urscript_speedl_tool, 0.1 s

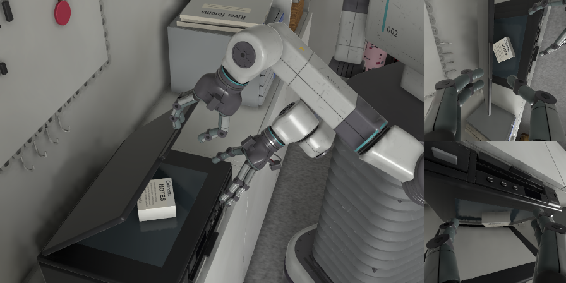R 25 826 863, -73 67 -13, 17 0 -99, 126, tips 0 -74 146, 12 73 147, -12 73 147. L -42 606 781, -49 86 17, 81 52 -28, 40, tips 0 30 145, 12 -28 147, -12 -27 147. Camera 1003, 0 63 77, 100 0 0

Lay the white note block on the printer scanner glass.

halt
